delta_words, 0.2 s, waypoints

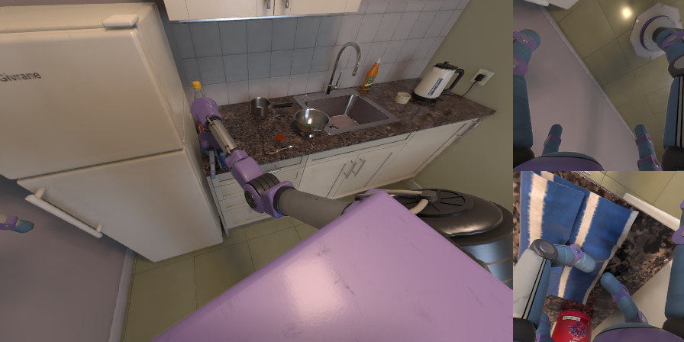R -196 608 638, 1 100 8, -100 0 2, 18, tips 0 -19 163, 139 0 164, 0 19 163, -144 0 159. L -563 328 87, 0 100 0, 87 0 50, 195, tips 0 110 179, 110 0 179, 0 -110 179, -110 0 179. Camera 617, 0 75 66, 100 0 0

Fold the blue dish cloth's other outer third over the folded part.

R down 7 tipaway 0 open 1t500500500i507500494m500500500r498500498 L right 0
